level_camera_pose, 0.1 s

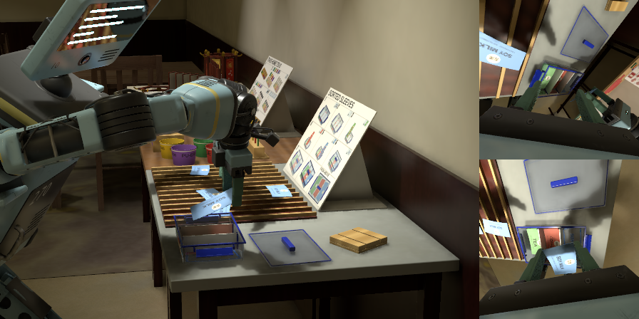R -19 483 1596, -4 98 20, 33 21 -92, 56. L -27 474 1794, 0 77 -64, 40 -59 -70, 67. Base. Camera 625, 0 25 97, 100 0 0
R495621649496598520533521408056 L493619698500577436540441430067 B500500500

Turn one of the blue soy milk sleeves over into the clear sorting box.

R493625646487599503524506403054 L492621699500580440517441421067
